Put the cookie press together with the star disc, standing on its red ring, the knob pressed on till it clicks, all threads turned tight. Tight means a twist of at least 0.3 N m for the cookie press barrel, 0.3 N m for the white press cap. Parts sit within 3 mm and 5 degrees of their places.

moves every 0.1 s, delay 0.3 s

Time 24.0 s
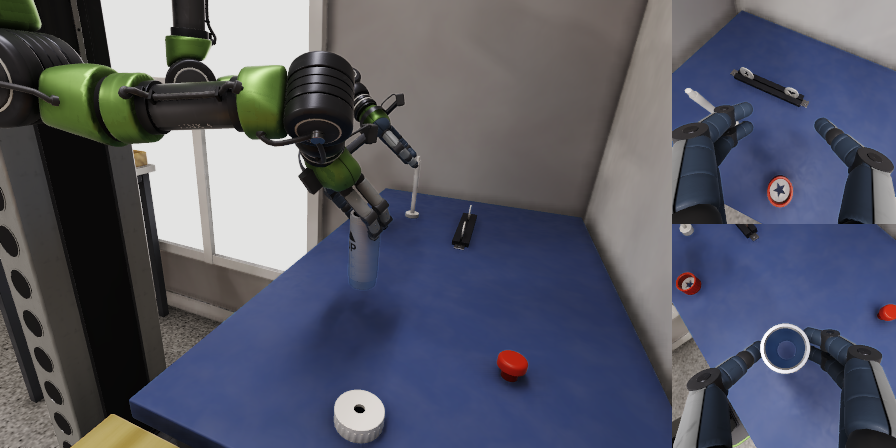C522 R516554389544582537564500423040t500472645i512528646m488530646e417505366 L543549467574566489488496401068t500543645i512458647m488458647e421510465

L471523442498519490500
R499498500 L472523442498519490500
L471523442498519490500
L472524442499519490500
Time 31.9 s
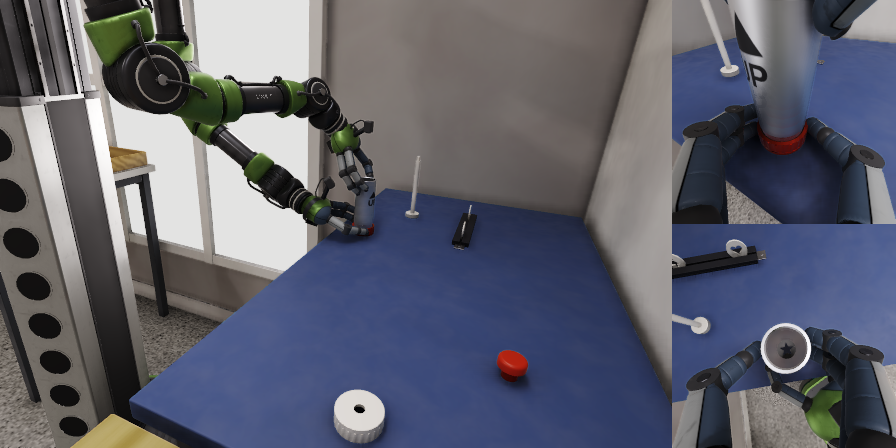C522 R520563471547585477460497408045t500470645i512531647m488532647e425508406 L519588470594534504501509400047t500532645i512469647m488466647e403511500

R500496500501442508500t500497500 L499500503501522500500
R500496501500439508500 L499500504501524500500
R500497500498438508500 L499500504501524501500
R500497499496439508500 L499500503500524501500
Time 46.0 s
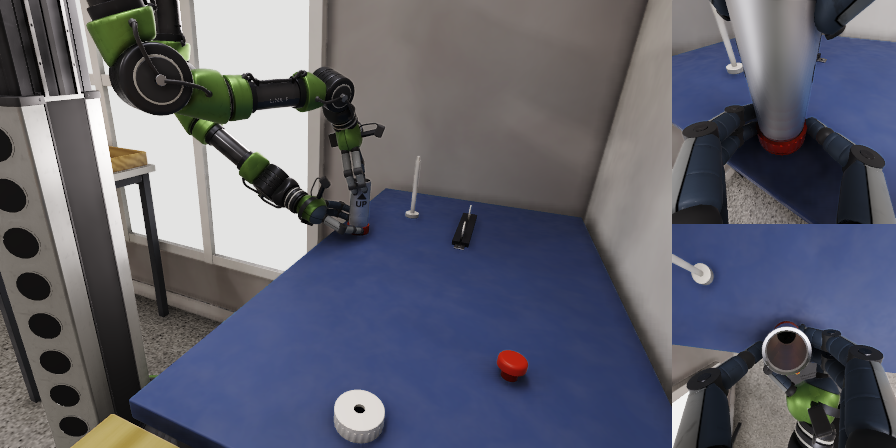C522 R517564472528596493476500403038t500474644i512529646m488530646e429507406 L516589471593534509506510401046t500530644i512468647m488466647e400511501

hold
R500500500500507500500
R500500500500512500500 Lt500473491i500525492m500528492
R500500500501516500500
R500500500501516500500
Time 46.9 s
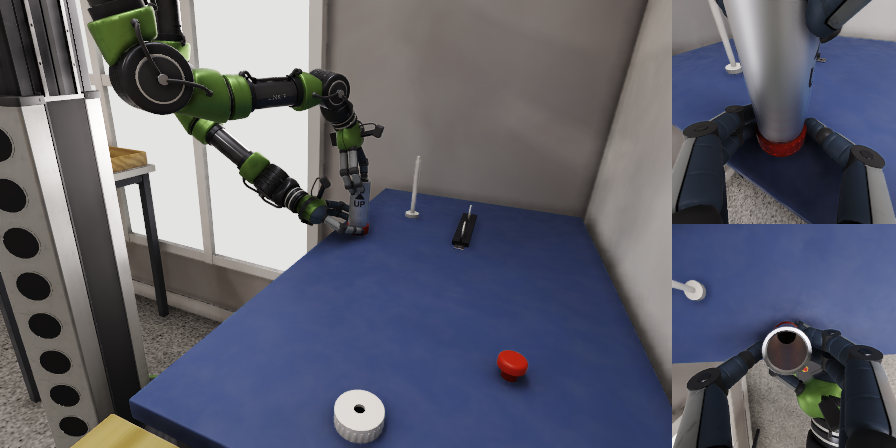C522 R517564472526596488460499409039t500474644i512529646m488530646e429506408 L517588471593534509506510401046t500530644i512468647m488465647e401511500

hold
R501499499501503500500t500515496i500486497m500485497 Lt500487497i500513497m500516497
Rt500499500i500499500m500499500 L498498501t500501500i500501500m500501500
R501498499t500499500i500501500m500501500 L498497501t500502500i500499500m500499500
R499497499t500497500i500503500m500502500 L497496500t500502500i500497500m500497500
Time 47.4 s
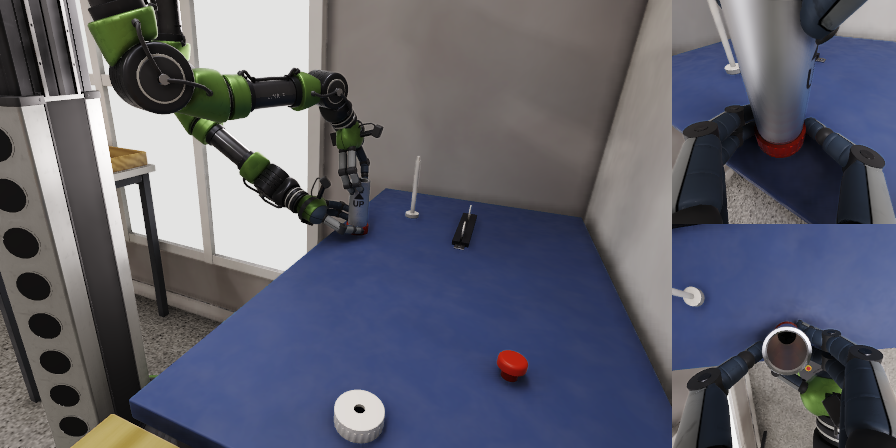C522 R517564472526596487457500410039t500474644i512529646m488530646e429506408 L517589470594534509506510401046t500529643i512468647m488465647e401511500

R497490500t500497500i500504500m500503500 L491493499t500502500i500496500m500496500
R494482499t500500499i500501500m500499500 L482490498t500508501i500492500m500493500
R491477488t500491501i500508500m500507500 L470483501499500498500t500509501i500493499m500495499
R489478472t500488501i500510500m500509500 L464476505498501495500t500507501i500496499m500498499
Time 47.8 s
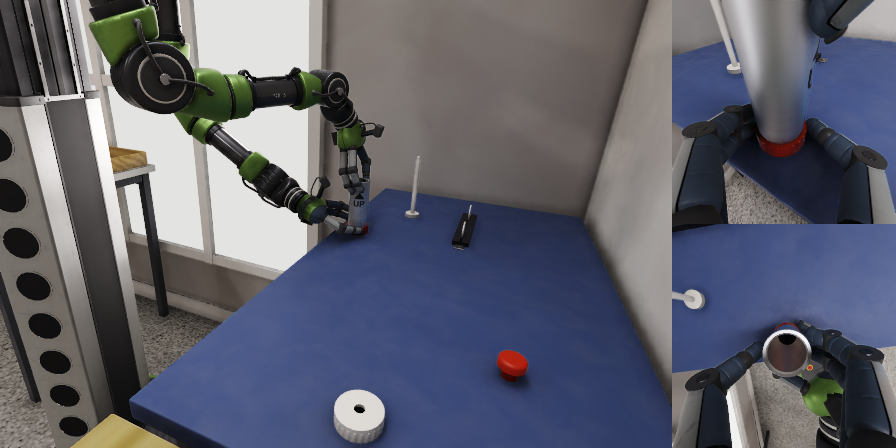C522 R518563472526596487455500411044t500471644i512531646m488533647e429506408 L516588471593534510507510401052t500532644i512465647m488462647e399511501

R490488453t500487501 L472474517495503490500t500504501
R493499440i500506500 L486474529493504485500t500495501i500504500m500504500
R495507433500501501500t500497501 L500475539491505481500t500488501i500512500m500512500
R497510431 L508476543490505480500t500488500i500512500m500512500
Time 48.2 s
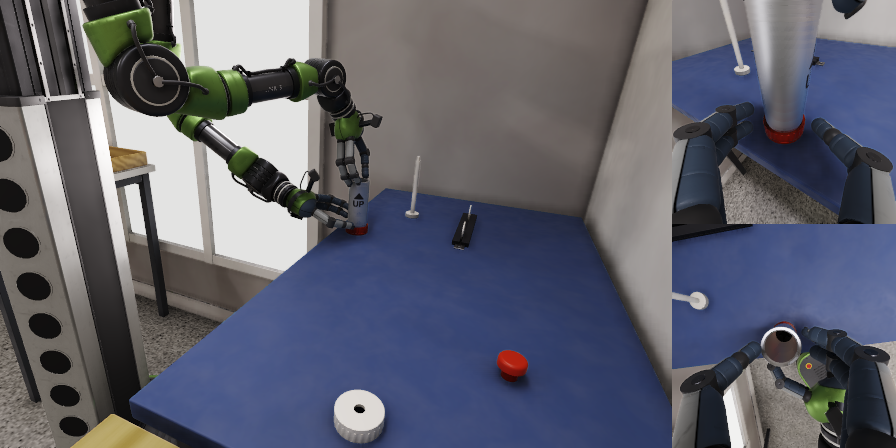C522 R515556467526596487455501411061t500461645i512539646m488540647e424508403 L507582472594532509507508401065t500541645i512459647m488458647e387509505

R497511431 L515474546491505482500t500488500i500512500m500512500
R496511432 L522471548492505485500t500495500i500512500m500512500
R496511432499501500500 L531469545495505493500t500495500i500505500m500505500
R496511432 L538469539498505501500t500495500i500505500m500505500
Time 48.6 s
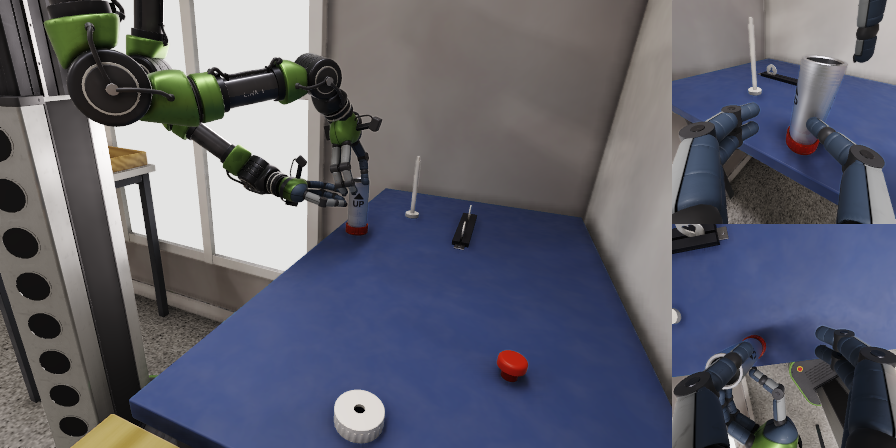C522 R513558445525596488454501411069t500456646i512543646m488542647e415510393 L507574484599513501501496400045t500530646i512469647m488468647e388510498

R496511432 L543471527501503510500t500496499i500502499
R496511432500501500500 L544472518503501516500t500490497i500508498m500508498
R495511431 L543474510504499520500t500497499i500502499m500502499
R496510431500501501500 L540476506504498522500t500493498i500505499m500505498
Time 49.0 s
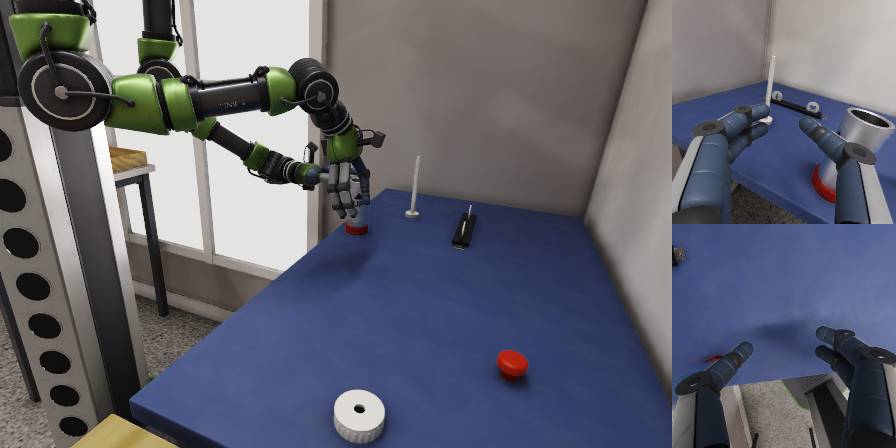C522 R512562422525596487454500411069t500456646i512543646m488542647e406511389 L518563498600506494495491401030t500523646i512477647m488476647e398511497

R496510431 L538478502504497522500t500504502i500498501m500499501
R496511432499501501500 L536479501504497522500
R496511432 L533481500504497521500
R496511432499501500500 L529483500504497518500
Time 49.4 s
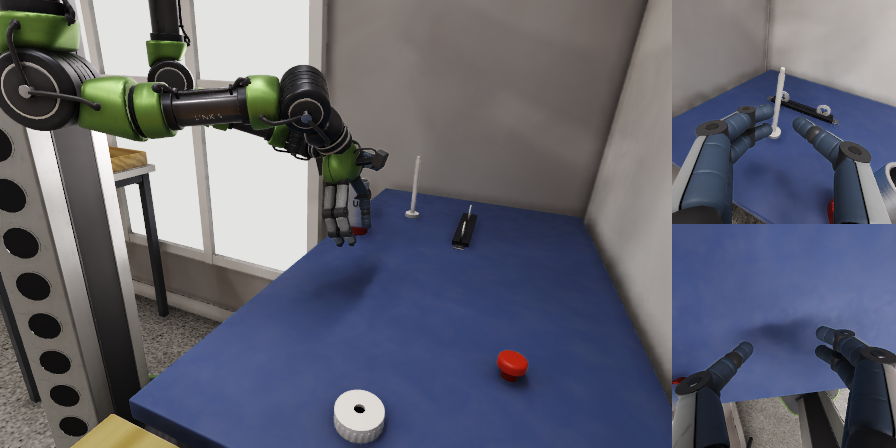C522 R511566399524596488453501412069t500456646i512543646m488542647e403511389 L532556502596529495496495400019t500517644i512482645m488481645e403511499

R496510431 L519489500503497513500
R496510431500502500500
R495510432
R496510432 L499498500
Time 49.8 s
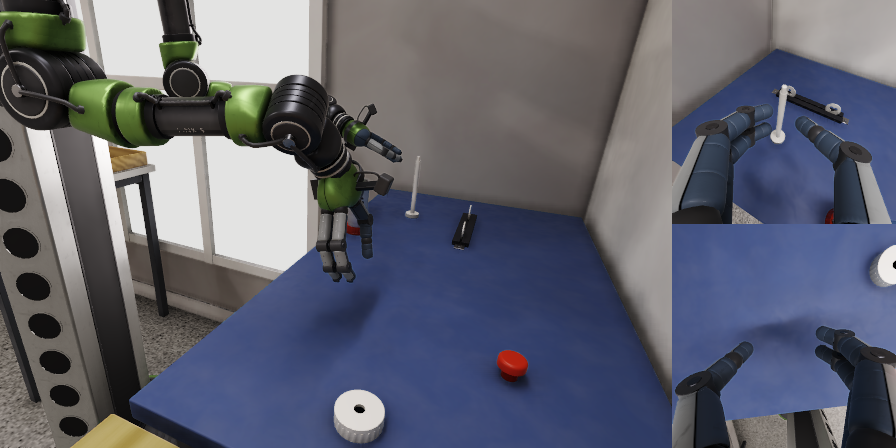C522 R510570376524596488452500412069t500456646i512543646m488542647e405511390 L544550502587550500501499400025t500522646i512480646m488479646e412511501

R495511432499501501500
R496510434
R497509443
R497506455
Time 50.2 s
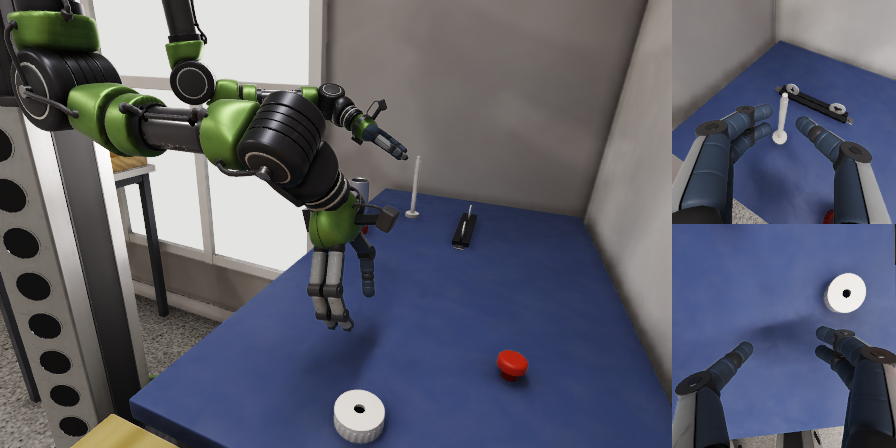C522 R509573353524596488451501413069t500456646i512543646m488542647e413511385 L545550502585553502502500400025t500522646i512479646m488479646e413510501

R497504473
R498501487
hold
hold
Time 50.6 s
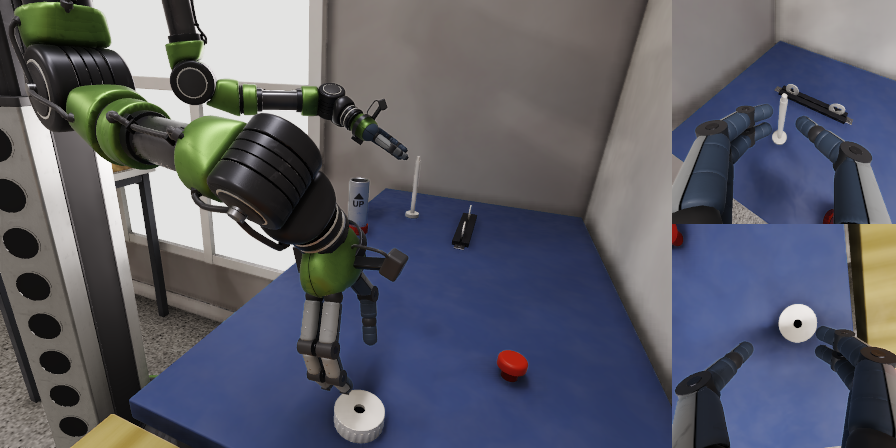C522 R508577334523597488451500413069t500456646i512543646m488542647e420510379 L545550502585553502502500400025t500522646i512479646m488479646e413510501

hold
hold
hold
hold
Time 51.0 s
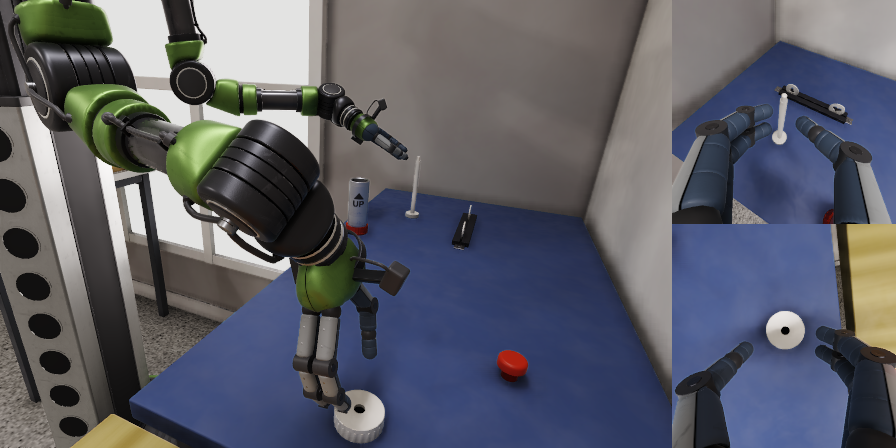C522 R507577332523597487451500413069t500456646i512543646m488542647e420509378 L545550502585553502502500400025t500522646i512479646m488479646e413510501

R499499501
R499499502 L499500501
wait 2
L499499501
hold
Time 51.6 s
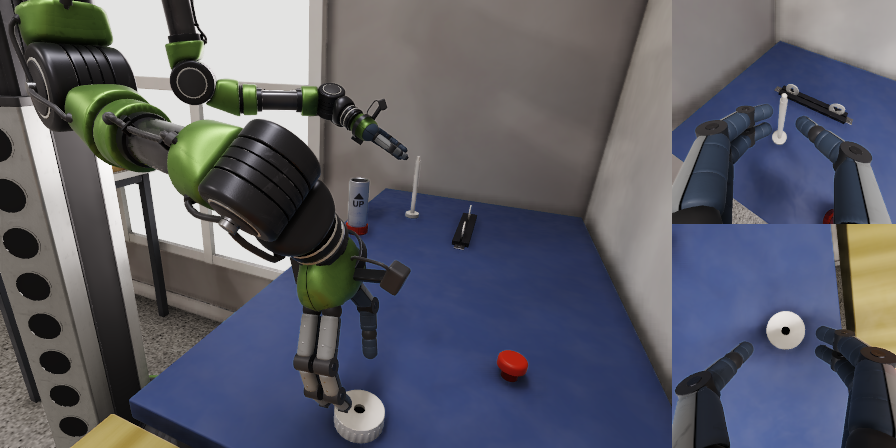C522 R508577333523597487451500413069t500456646i512543646m488542647e420509379 L545550502585553502502500400025t500522646i512479646m488479646e413510501

R499499500
L503502500
L510506500
L518511500
L522514501
L522514501
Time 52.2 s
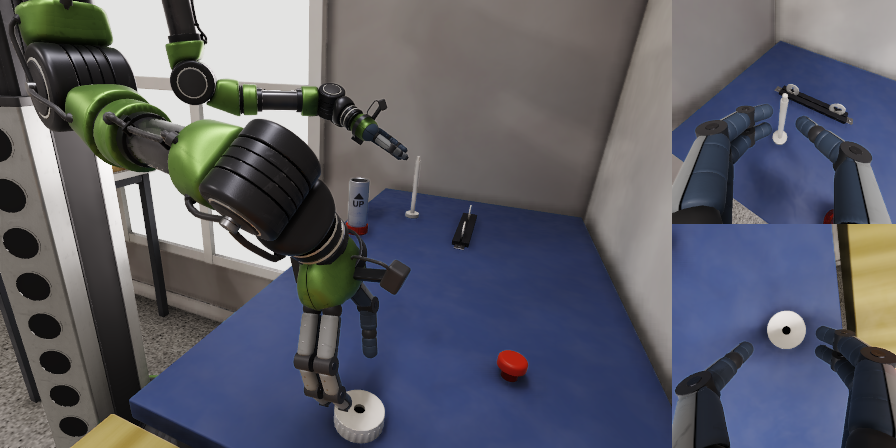C522 R507577333523597487451500413069t500456646i512543646m488542647e420509379 L546550502585553502502500400025t500522646i512479646m488479646e414510502

L518511501
L512507500t500494500i500504500m500505500
L506504501
Lt500494500i500504500m500505500
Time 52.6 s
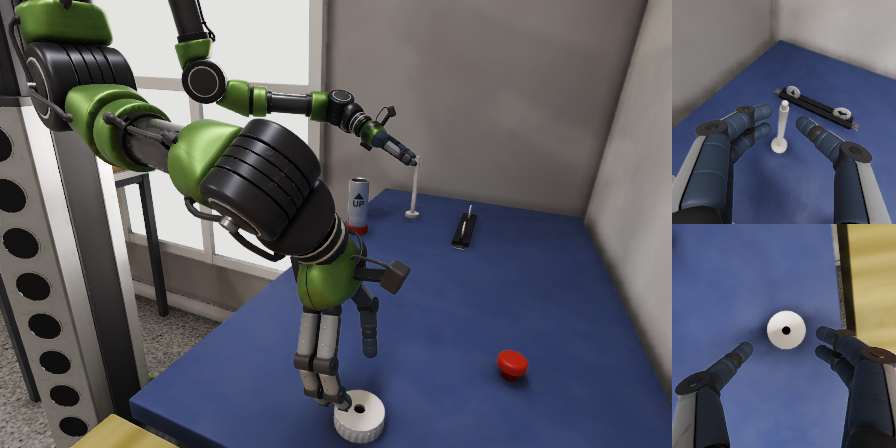C522 R508577333523597487451500413069t500456646i512543646m488542647e420509378 L553555502585553502502500400025t500522646i512479646m488479647e423509503

Lt500494500i500504500m500505500
Lt500494500i500504500m500505500
Lt500494500i500504500m500505500
Lt500494500i500504500m500505500
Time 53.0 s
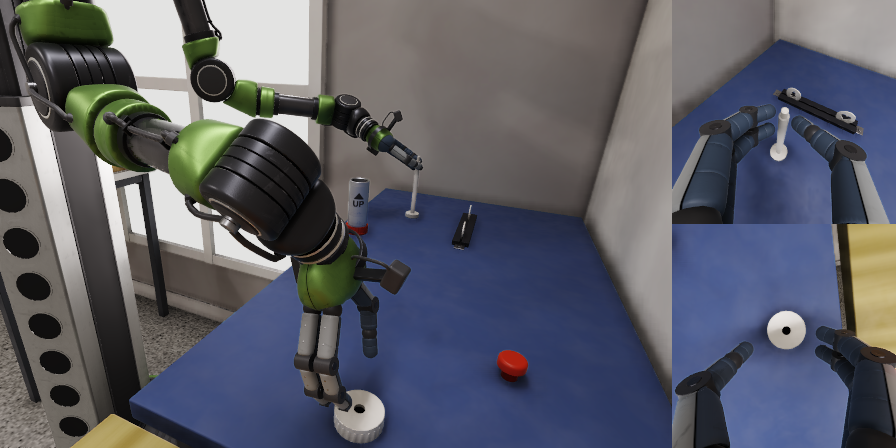C522 R508577333523597487451500413069t500456646i512543646m488542647e420509379 L556556502585553502502500400015t500516646i512483646m488484647e425509503

Lt500499499i500505500m500500499
L499498500t500495498i500502499m500503499
L498489500t500491495i500505497m500507497
L497476499t500488494i500507496m500509496
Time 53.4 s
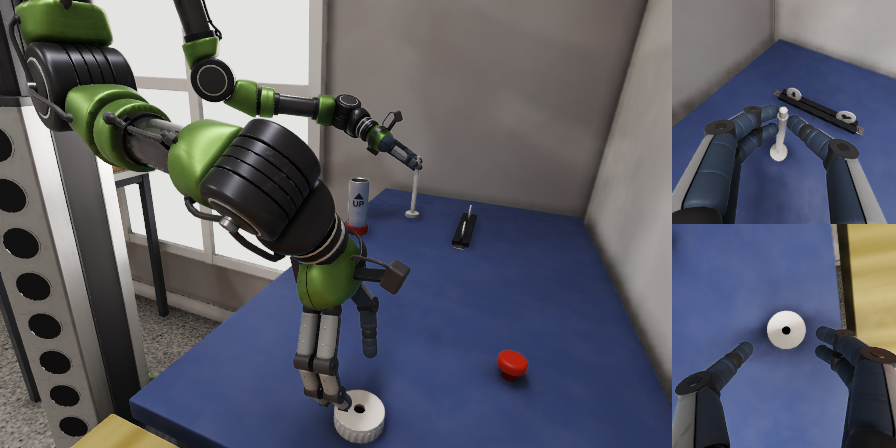C522 R508577333523597487451500413069t500456646i512543646m488542647e420509379 L556556502585553502502500400007t500511647i512486647m488488647e425509503

L493462495500502500500t500489495i500508497
L487451491500503501500t500491496m500508497
L481446487500504501500m500507498
L477444485500504502500i500509497
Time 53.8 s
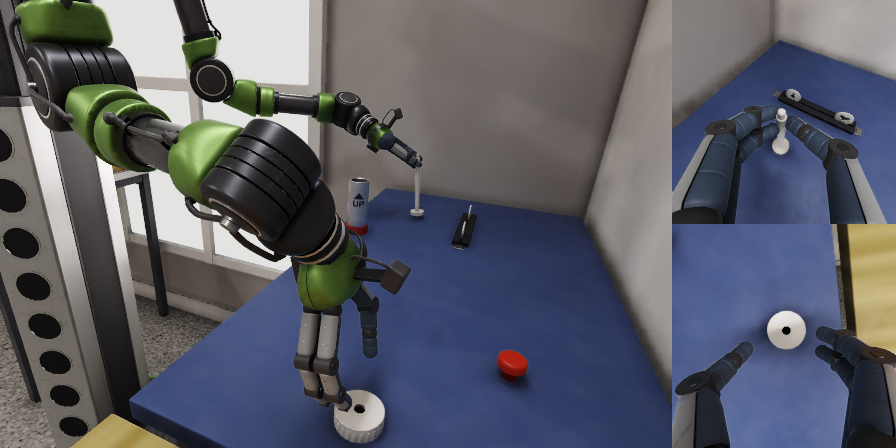C522 R508577333523597487451500413069t500456646i512543646m488542647e420509379 L555552502585553502502500400004t500509645i512487646m488489646e423509503

L475444482500504502500
L472447480500504502500
L467453476500505502500
L461462472500505502500
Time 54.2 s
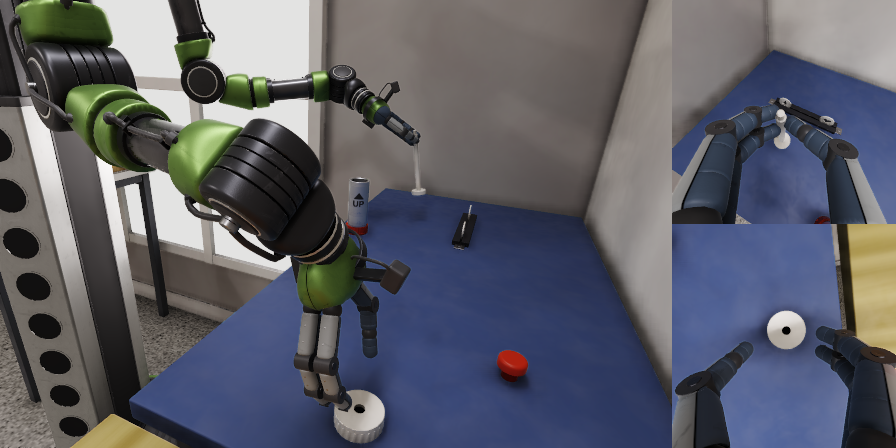C522 R508577333523597487451500413069t500456646i512543646m488542647e420509379 L549534497584555498497500400003t500509645i512487646m488490646e417510502

L456476468500505502500
L452490465500505502500
L450500464500505502500
L452505464500505502500
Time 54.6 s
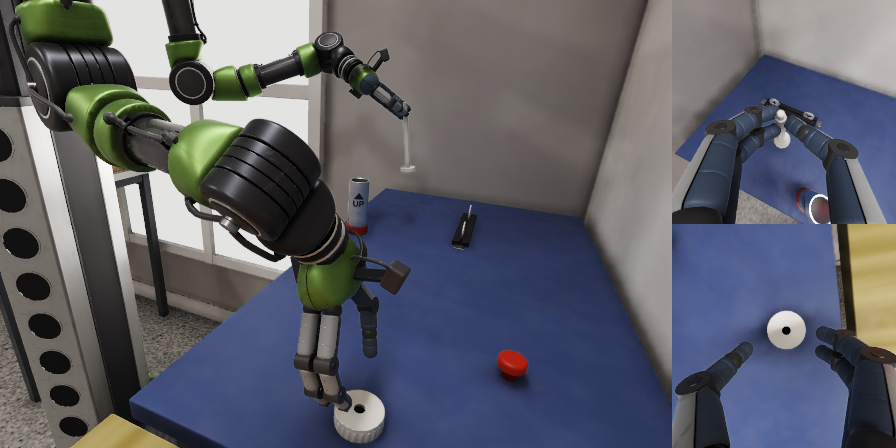C522 R508577333523597487451500413069t500456646i512543646m488542647e420509378 L538519489582557494492500400003t500509645i512487646m488490646e409511500

L459506469499504502500
L468506477500503502500
L480503486
hold
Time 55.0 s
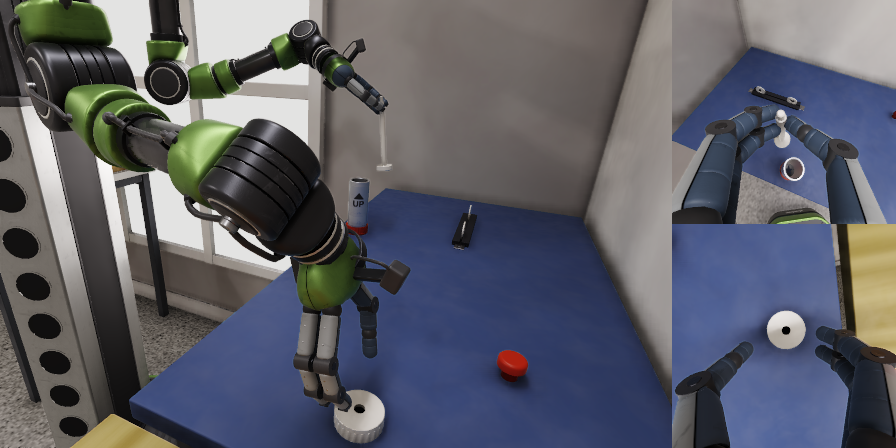C522 R507577333523597487451500413069t500456646i512543646m488542647e420509378 L522519477580559490487501401003t500509645i512487646m488490646e395511499

L496500499499501500500
hold
L499500501
hold
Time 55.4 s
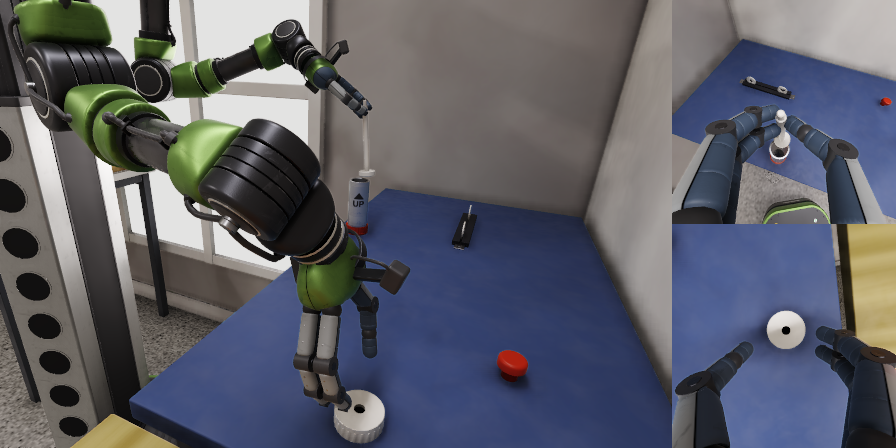C522 R508577333523597487451500413069t500456646i512543646m488542647e420509378 L515520472579560488485500401003t500509645i512487646m488490646e391510500

L499500499502500503500
L498501498506500508500
L498500497508500510500t500492497i500510496
hold
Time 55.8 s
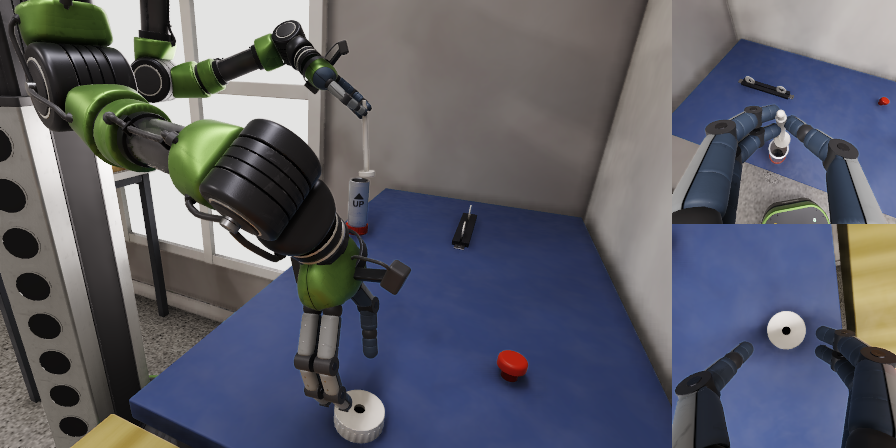C522 R508577333523597487451500413069t500456646i512543646m488542647e420509378 L515520472579560487484500401003t500509645i512487646m488490646e391510500

L499500500
L499500501501500501500
hold
hold
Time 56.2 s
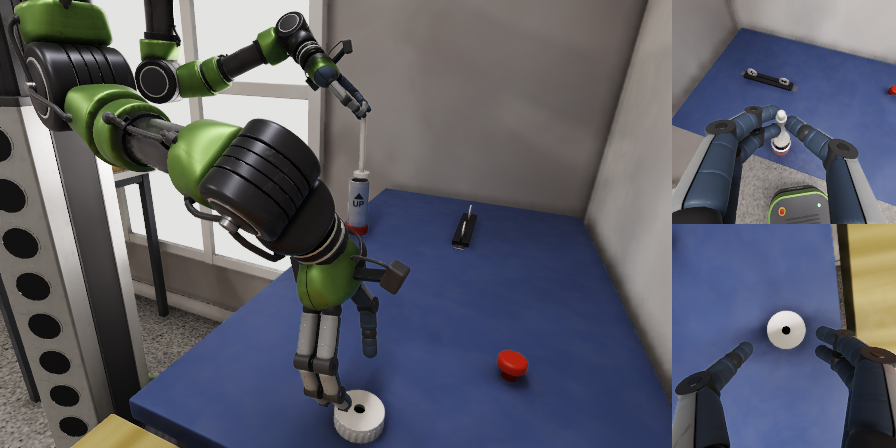C522 R508577333523597487451500413069t500456646i512543646m488542647e420509378 L515521471573568492484505401003t500509645i512487646m488490646e396511500

L498500501499500501500
L498502501
L499505501499500501500
L499508501
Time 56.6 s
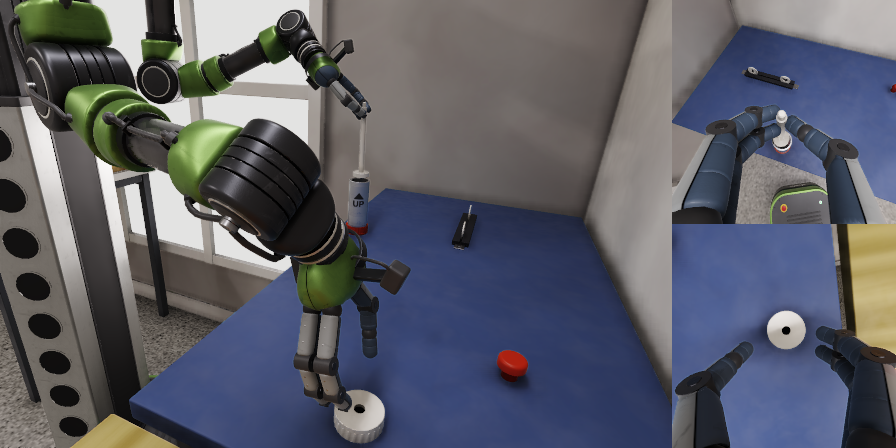C522 R507577333523597487451500413069t500456646i512543646m488542647e420509378 L515521471573568492484506401003t500509645i512487646m488490646e396511500

L499513501
L498519501
L498529501
L499539501
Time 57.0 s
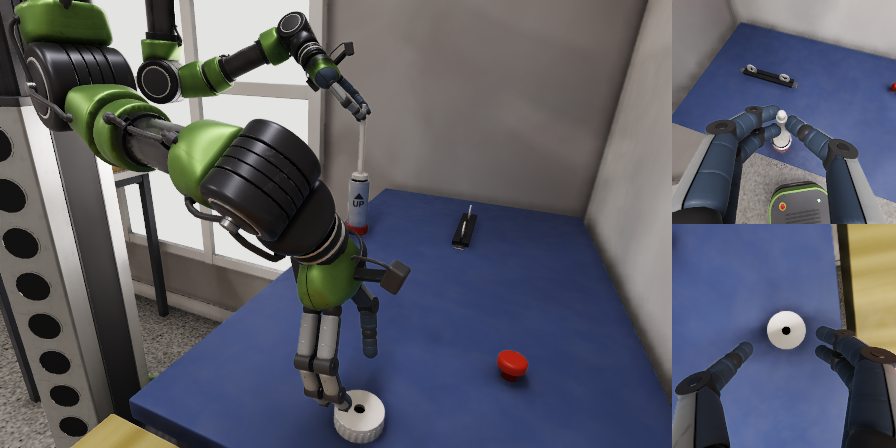C522 R508577333523597487451500413069t500456646i512543646m488542647e420509378 L515523471572569492484505401003t500509645i512487646m488490646e396511500

L499547501
L499551501
L498549501
L498544501
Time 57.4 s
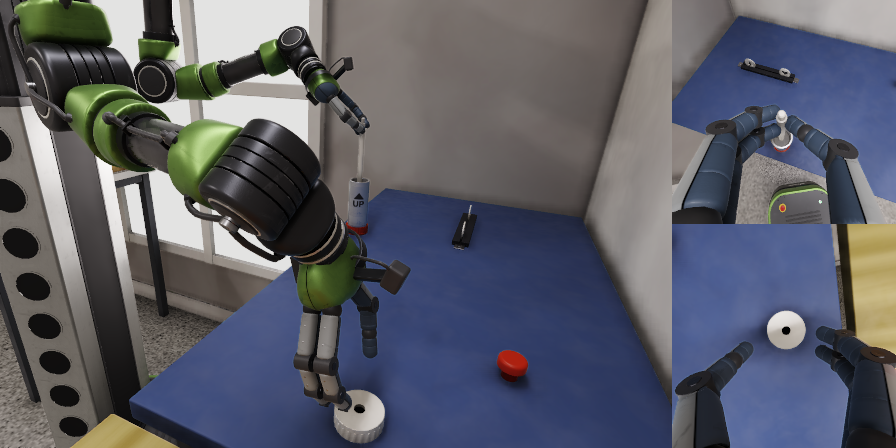C522 R508577333523597487451500413069t500456646i512543646m488542647e420509378 L515533471572569491484505401003t500509645i512487646m488490646e393510500

L498533501
L499522501t500494498i500507497m500504499
L499511501t500498499i500502499m500501499
Lt500501500i500499500m500499500
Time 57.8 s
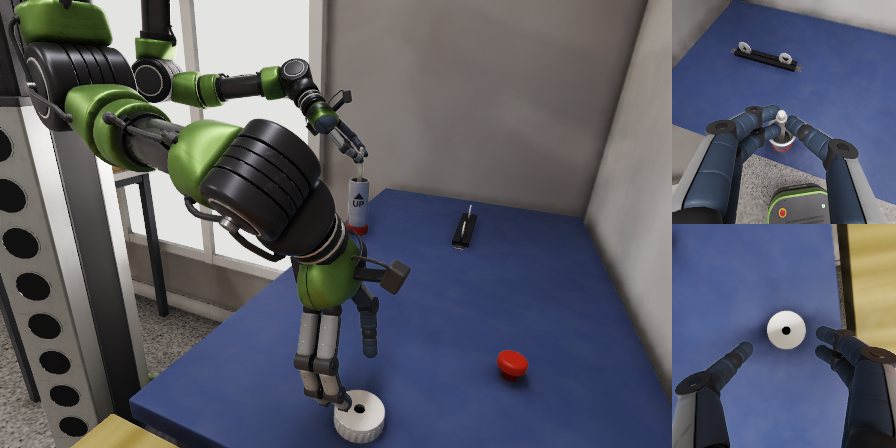C522 R508577333523597487451500413069t500456646i512543646m488542647e420509378 L515550471572569492484505401003t500509645i512487646m488490646e391510500

L499501500t500502500i500498500m500498500
Lt500503500i500497500m500496500
Lt500504500i500496500m500495500
Lt500510500i500492500m500491500
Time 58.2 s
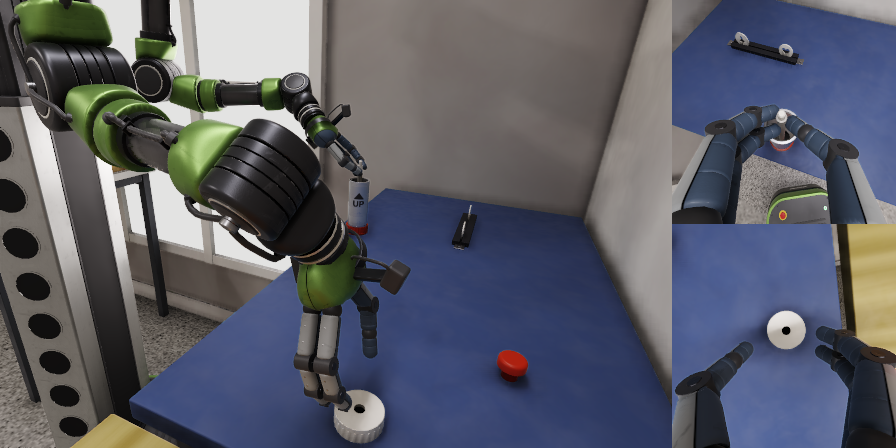C522 R508577333523597487451500413069t500456646i512543646m488542647e420509378 L515554471572569492484505401006t500511645i512486646m488489646e392510500

Li500495500
hold
Lt500503500
hold
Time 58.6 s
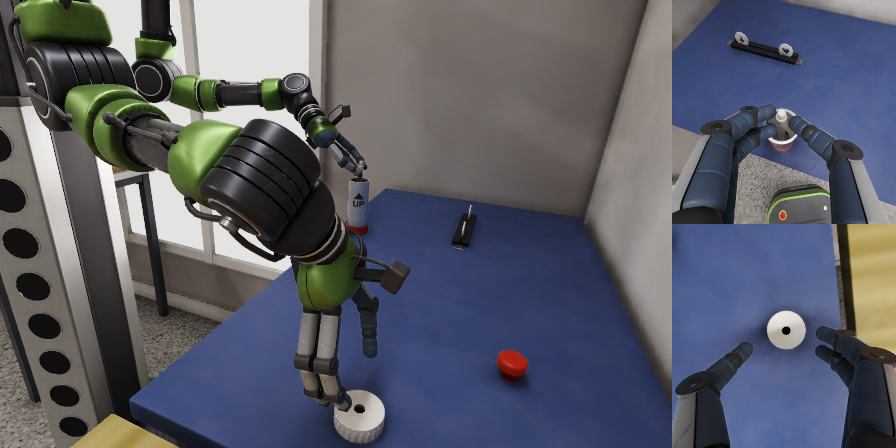C522 R508577333523597487451500413069t500456646i512543646m488542647e420509378 L515554471572569492484505401019t500517645i512480646m488483646e392510500

hold
R501508499
R503516498500501500500
R504524497
R505527497
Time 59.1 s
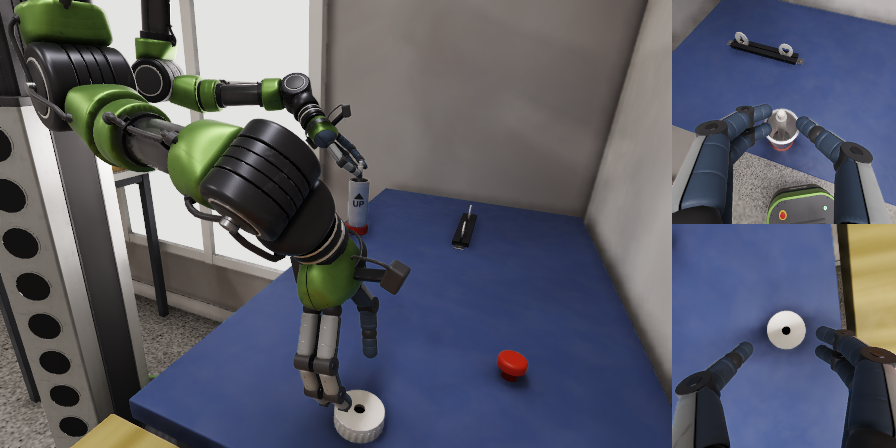C522 R508577333523597487451500413069t500456646i512543646m488542647e420509378 L515554471572569492484505401026t500522645i512479646m488479646e392510500

R504524497
R503517498t500504500i500496500m500496500
R501510499t500512500i500488500m500488500
Ri500488500m500488500
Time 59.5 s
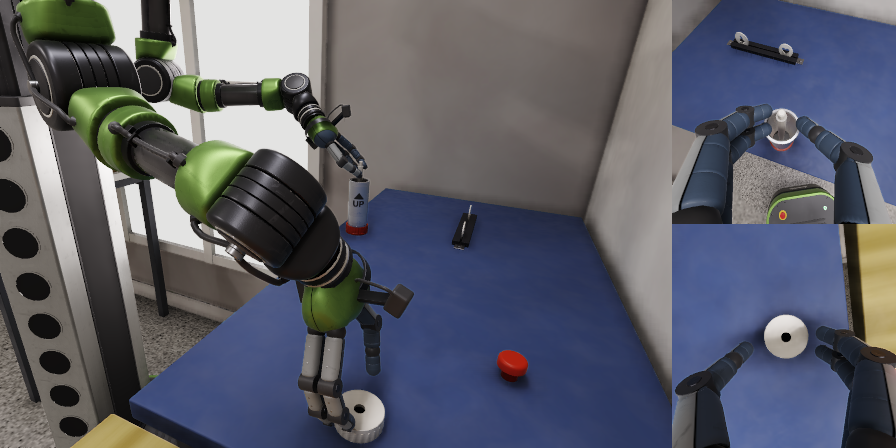C522 R509585331522597487450500413069t500456646i512543646m488542647e424508376 L515554471572569492484505401026t500522645i512479646m488479646e392510500

R500501500t500511500i500488500m500489500
Rt500504499i500497500m500497500
Rt500511497i500493499m500492499
Rt500518495i500488497m500488497
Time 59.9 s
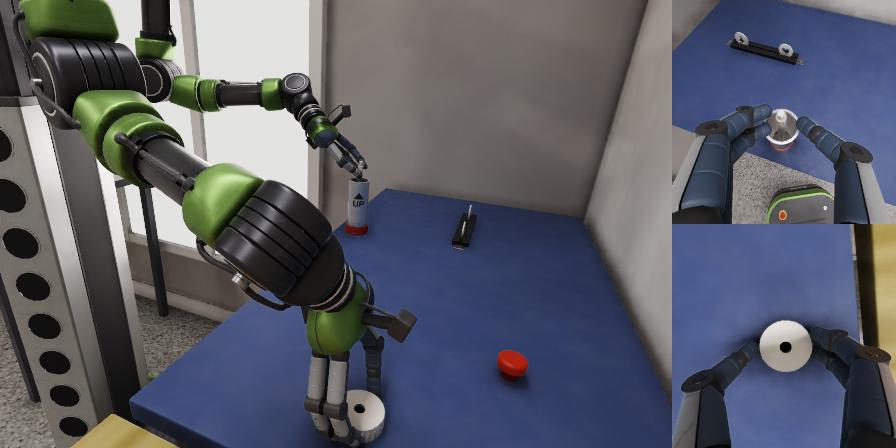C522 R510589331522597487450500413052t500465646i512534647m488534647e425508375 L515554471572569492484505401026t500522645i512479646m488479646e392510500

Ri500487497m500487497
Rt500518495i500484496m500484496
R499493501m500484497 L495494501
R499482503501499500500i500485497 L487484502
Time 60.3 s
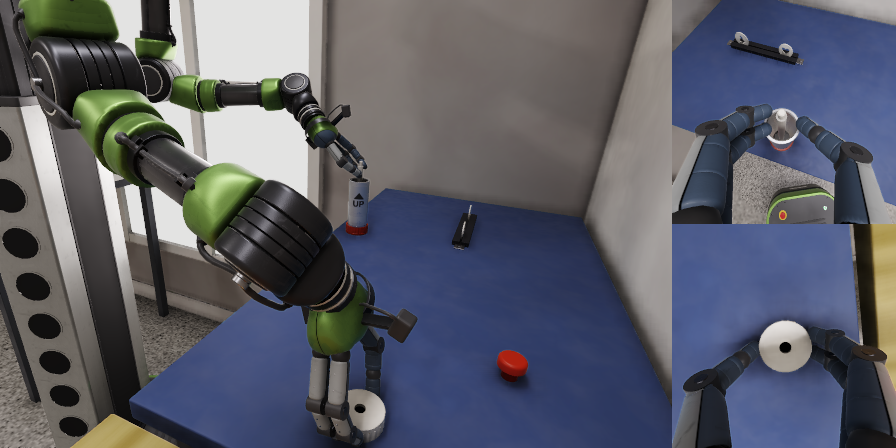C522 R510589331522597487450500414049t500467645i512534647m488534647e425508375 L515554471572569492484505401026t500522645i512479646m488479646e392510500

R499468510501496500500 L478485504499501497500t500509500i500491500m500491500
R499457523500491500500 L472497505499503493500t500517500i500483500m500482500
R500452536500487500500 L474519506499505487500t500520500i500480500m500480500
R500452545500484500500 L480542506499506482500
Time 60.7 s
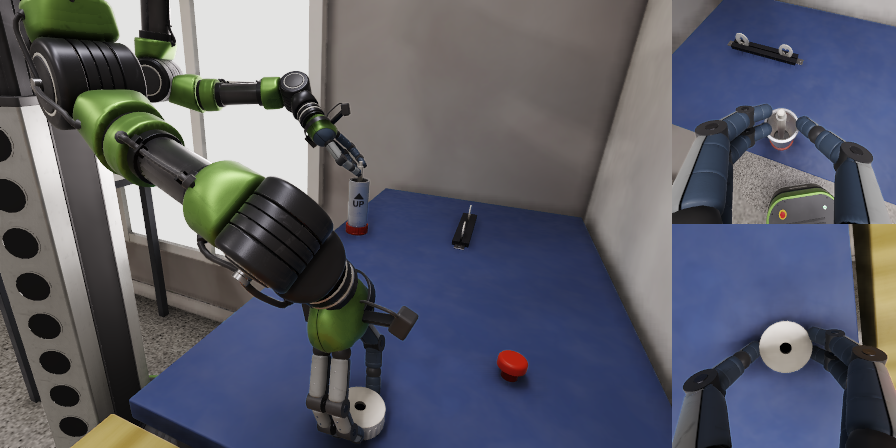C522 R510586331522597487450500413049t500468645i512533647m488534646e424508376 L513551471572569491484505401026t500522645i512479646m488479646e388510501

R501453549500482500500 L486560507498507479500t500507500
R501454550500481500500 L490568507498507478500
R501455551500481500500 L492564507498507480500
R501455552501481500500 L493553506499506483500
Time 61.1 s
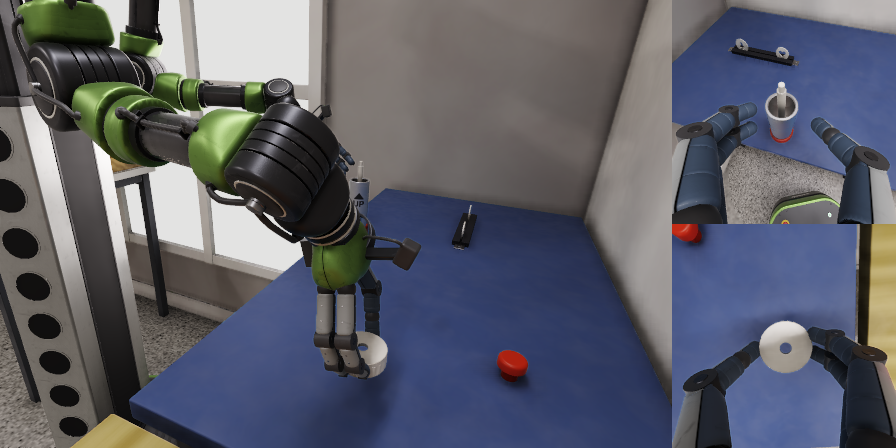C522 R511570343524597491464500407049t500468645i512533647m488534647e419510381 L505558473581557486479506402066t500542646i512459647m488460646e380508500

R501457554501480500500 L494536504500504488500
R501460556501480500500 L495519502500502493500
R501464558501480500500
R501469560501480500500 L498501500
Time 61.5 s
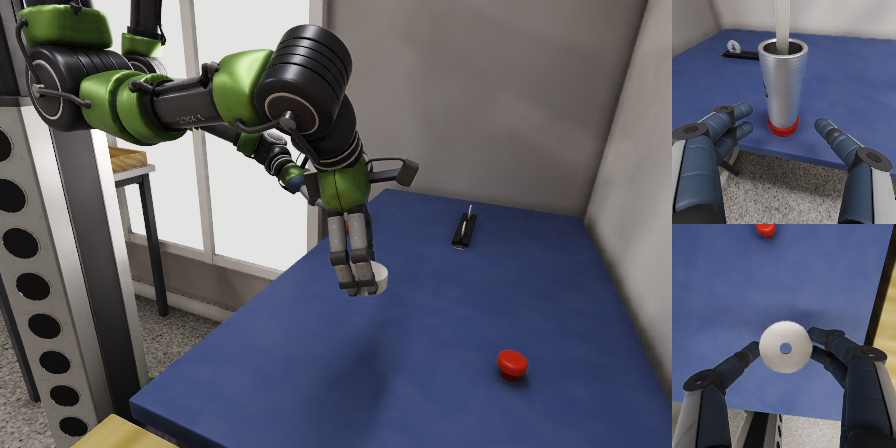C522 R512555360526597496485500401049t500468645i512533647m488534647e418510384 L503579475590538478473509404068t500543646i512458646m488458646e386509498

R501474562500480500500
R501480565500480500500
R502486566501480500500
R502492567501480500500
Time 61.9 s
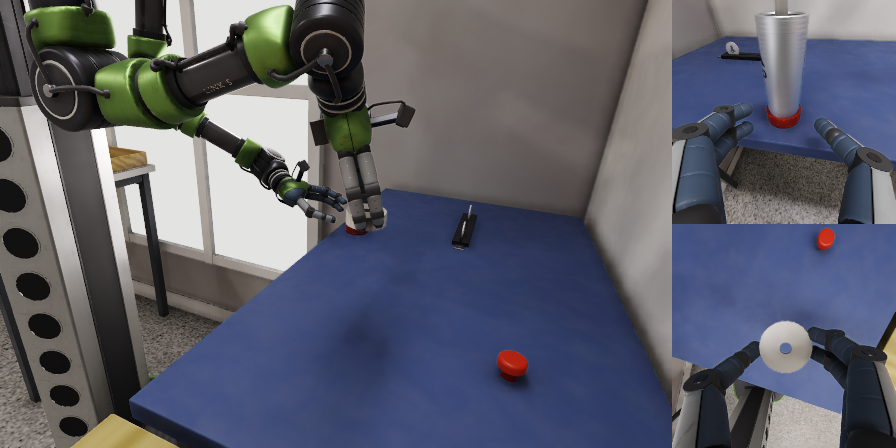C522 R512543380526597502508500400049t500468645i512533647m488534647e419510386 L503582475591534477472510404068t500543646i512458646m488458646e388509498

R502496568501480500500
R501499568501481500500
R501500568501481500500
R501501568501481500500
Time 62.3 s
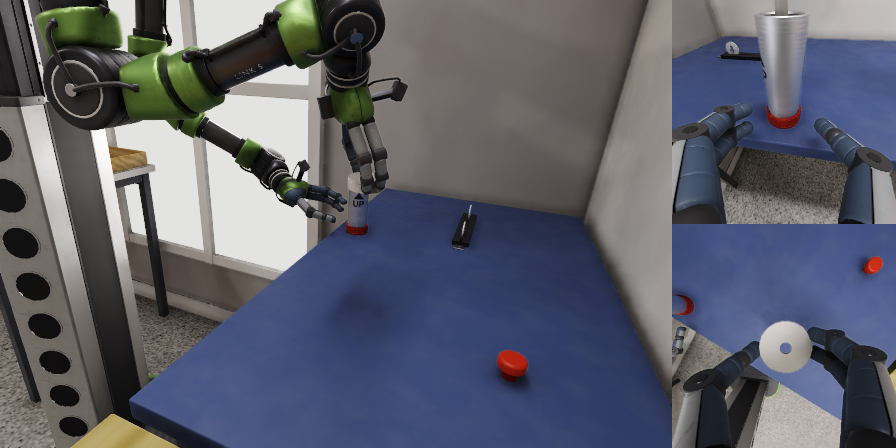C522 R514539402525597508531500405049t500468645i512533647m488534647e423510388 L503582475591534477472510404068t500543646i512458646m488458646e388509498

R501502568501481500500
R501502568501481500500
R502502568501481500500
R502503568500481500500
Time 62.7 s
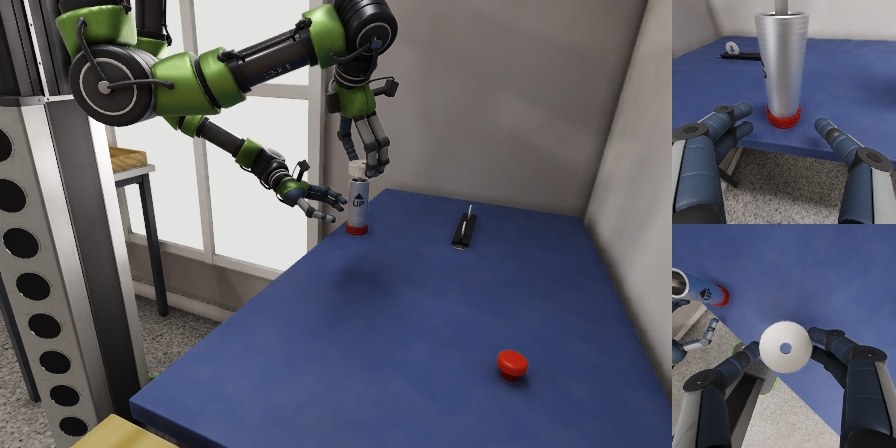C522 R514539425522597513552500414049t500468645i512533647m488534647e430508393 L503582475591534477472510404068t500543646i512458646m488458646e388509498

R501503567500481500500
R501503567501481500500
R501503561501483500500
R501503551501486500500
